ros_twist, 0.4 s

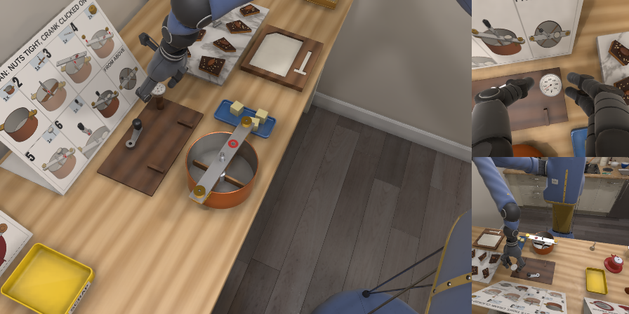R 967 -102 91, 36 -4 -93, -11 -99 0, 60, tips 0 -42 177, 15 40 178, -15 41 178. Camera 467 454 901, 22 -50 -84, -86 -50 7

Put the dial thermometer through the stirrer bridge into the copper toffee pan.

twist: {linear: {x: 0.000, y: 0.000, z: -0.009}, angular: {x: 0.00, y: 0.00, z: 0.00}}
gripper: {position: 0.055}
thumb: {thumb_x: 0.000, thumb_y: 0.009, thumb_z: -0.001}
index: {index_x: 0.000, index_y: -0.013, index_z: 0.000}
middle: {middle_x: 0.000, middle_y: -0.010, middle_z: 0.000}
